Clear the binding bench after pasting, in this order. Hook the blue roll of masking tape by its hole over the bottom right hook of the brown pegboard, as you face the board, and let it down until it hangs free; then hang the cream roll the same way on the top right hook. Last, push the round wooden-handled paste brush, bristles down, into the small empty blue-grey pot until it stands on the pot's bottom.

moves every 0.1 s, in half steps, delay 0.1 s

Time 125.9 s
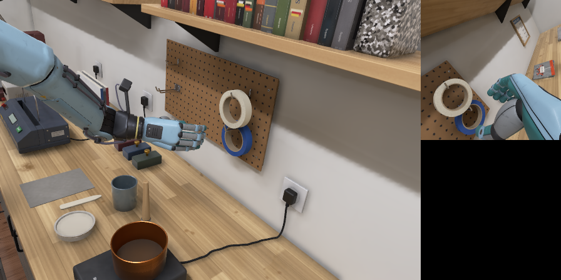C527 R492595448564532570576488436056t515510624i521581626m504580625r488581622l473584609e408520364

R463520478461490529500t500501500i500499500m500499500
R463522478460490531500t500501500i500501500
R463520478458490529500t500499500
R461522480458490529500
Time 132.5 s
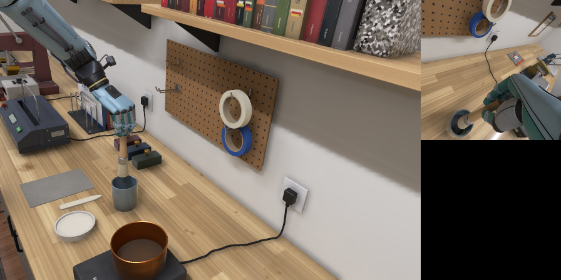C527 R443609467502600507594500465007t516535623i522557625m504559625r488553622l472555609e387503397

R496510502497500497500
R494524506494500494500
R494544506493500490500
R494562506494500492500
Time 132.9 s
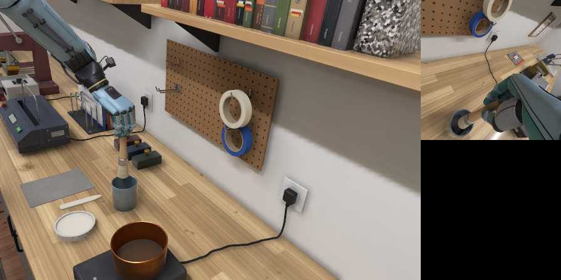C527 R442611467504600505594498465007t516536623i522557625m503559625r488553622l472555609e387505399

R496578502
R496586502497500497500
R497586500
R497582500
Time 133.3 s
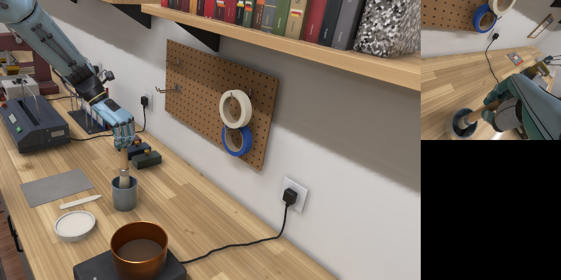C527 R442623468507600503593494465007t516536623i522557625m503559625r488553622l472555609e390512405

R497568500
R497550497
R499528499
Rt500512496
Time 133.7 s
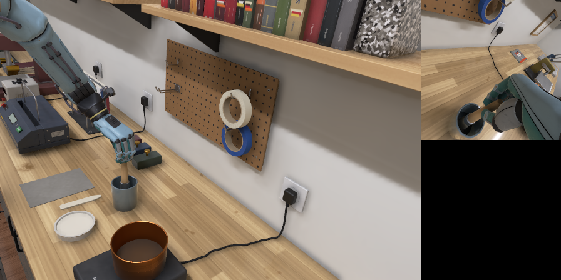C527 R442634468507600502593494465007t516536623i522557625m503559625r488553622l472555609e393518408

hold
hold
hold
R496500499
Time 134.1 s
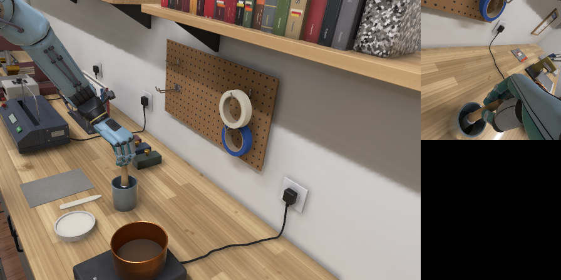C527 R442635468507600502593494465007t516535623i522557625m503559625r488553622l472555609e393519408

R496504499
R496508499
R499512499
R499512499501500499500
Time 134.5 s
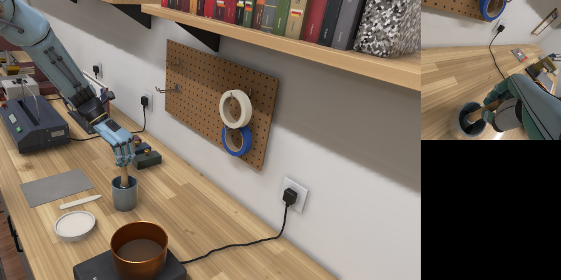C527 R442636468507600502593494465007t516535623i522557625m503559625r488553622l472555609e393519408

R499512499
R497512500
R499498499
hold
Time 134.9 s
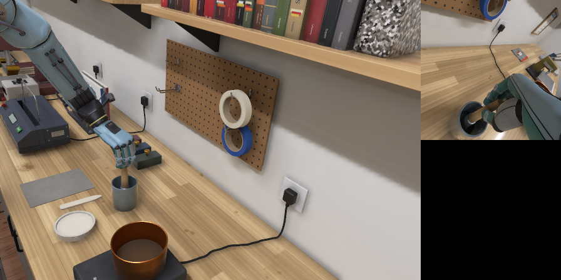C527 R442637468508600503593494465007t516535623i522556625m503558625r488553622l472555609e394520409

R499496499
hold
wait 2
Rt499511496i499493497
Rt500505499i499497499m501497499
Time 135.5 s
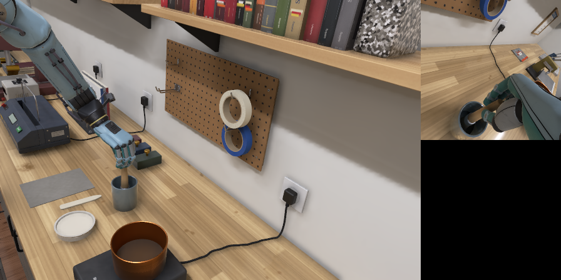C527 R442637468508600503593494465007t516535624i522556625m503559625r488553622l472555609e394520409

Rt500499500i500501500m500501500
Rr500501500l500501500
Ri500501500m500501500
Rt500499500i500501500r500502500l500502500
Rt500498500i500502500m500502500r500503500l500503500
Rt500494500i500507500m500506500r500507500l500507500
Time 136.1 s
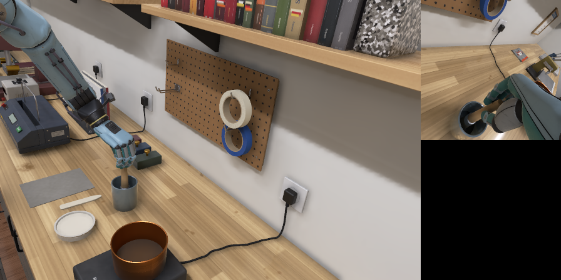C527 R442637468508600503593494465012t516533624i522559625m503561625r488555622l472557609e394520408

Rt500490500i500511500m500510500r500509499l500511500
Rt500488500i500513500m500511500r500512500l500515500
Rt499488500i500512500m501511500r500515500l500514500
Rt499490500i500511500m501510500l500513500
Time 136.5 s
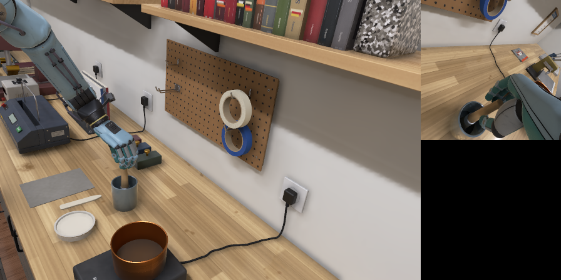C527 R442637468508600503593494465037t515520624i522572625m503573625r487569622l472573610e394520408

Rr500511500l500509500
Rm500503500
hold
hold
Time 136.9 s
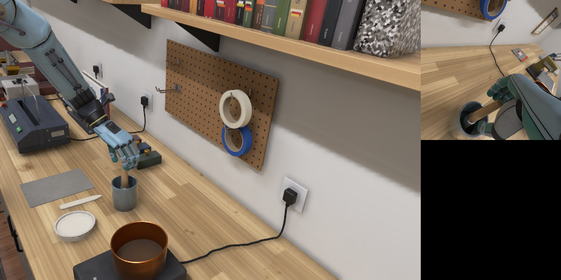C527 R442637468508600503593494465050t515514624i522579625m504579625r487579622l472581610e394520408

Ri499500500
R497484500
R496466499
R496438499
R494414494
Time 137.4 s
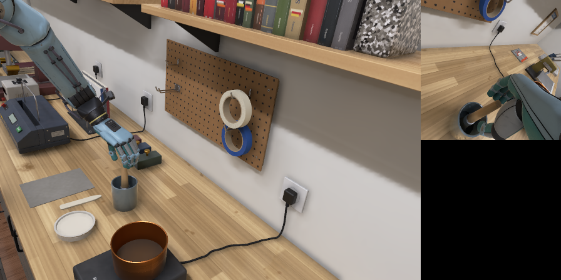C527 R442633468508600503593494465050t515514624i521579625m504579625r487579622l472581610e393517407

R480402484
R458400466
R435410449
R422422440
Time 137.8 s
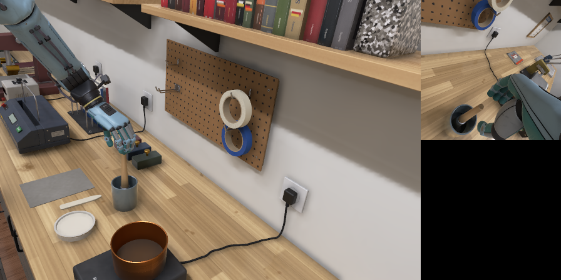C527 R437618464508600503593494465050t515514624i521579625m504579625r487580622l472581610e387505401

R428440442
R441456452e473452453
R461472468e491474463
hold
